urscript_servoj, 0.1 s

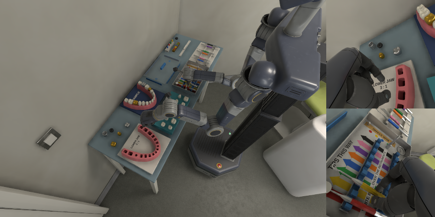R joints -75 39 65 70 -71 -99 107, 420 -67 48, 3 -1 -100, -4 -100 1, 0, tips 15 36 125, 16 58 126, 6 44 70, -10 41 63, -21 40 57. L joints 45 24 -13 101 15 -88 -12, 475 416 174, 0 0 -100, -97 -26 0, 8, tips 15 -31 124, 15 -63 125, 6 -44 75, -10 -40 66, -21 -39 60. Torso joints 711. Base. Camera 201 781 1025, 25 -48 -84, -89 -46 0
servoj([-1.3042, 0.6866, 1.1307, 1.2144, -1.2421, -1.7358, 1.8644]) # right
rq_move(255) # right
set_thumb([0.015, 0.036, 0.125]) # right
set_index([0.016, 0.058, 0.126]) # right
set_middle([0.006, 0.044, 0.070]) # right
set_ring([-0.010, 0.041, 0.063]) # right
set_little([-0.021, 0.040, 0.057]) # right
servoj([0.7835, 0.4161, -0.2335, 1.7584, 0.2591, -1.5306, -0.2050]) # left
rq_move(234) # left
set_thumb([0.015, -0.031, 0.124]) # left
set_index([0.015, -0.063, 0.125]) # left
set_middle([0.006, -0.044, 0.075]) # left
set_ring([-0.010, -0.040, 0.066]) # left
set_little([-0.021, -0.039, 0.060]) # left
set_torso([0.711])
set_base([0.000, 0.000, 0.0000])

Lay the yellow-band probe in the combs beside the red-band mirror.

set_thumb([0.016, 0.040, 0.123]) # right
set_index([0.017, 0.054, 0.125]) # right
set_middle([0.006, 0.043, 0.070]) # right
rq_move(233) # left
set_thumb([0.015, -0.030, 0.125]) # left
set_index([0.015, -0.064, 0.126]) # left
